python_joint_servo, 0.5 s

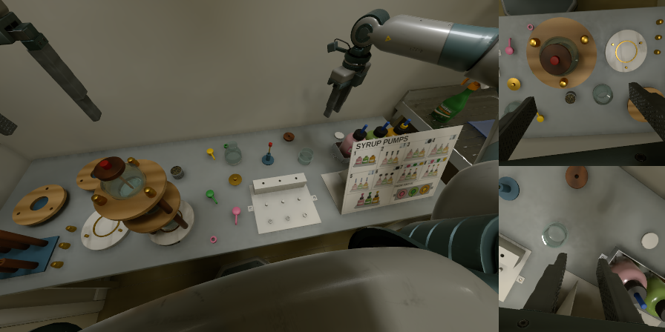R joints 102 66 -102 98 -86 88 13, 578 -469 1058, 0 -1 -100, 32 -95 1, 42. L joints 131 51 -100 118 -57 98 -113, 455 258 1281, 0 0 -100, 0 100 0, 128. Torso joints 776. Base. Head -15 55. Camera 125 -20 1490, 55 -15 -82, -26 -97 0
right.servo_j([1.786, 1.147, -1.788, 1.718, -1.496, 1.541, 0.235])
right.gripper.move(0.042)
left.servo_j([2.279, 0.893, -1.738, 2.065, -1.001, 1.707, -1.967])
left.gripper.move(0.128)
torso.move(0.776)
base.move(0.000, 0.000, 0.000)
head.move(-0.263, 0.961)

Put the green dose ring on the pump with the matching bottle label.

right.servo_j([1.685, 0.933, -1.804, 1.782, -1.536, 1.413, -0.253])
left.servo_j([2.279, 0.894, -1.738, 2.066, -1.001, 1.706, -1.966])
head.move(-0.264, 0.961)
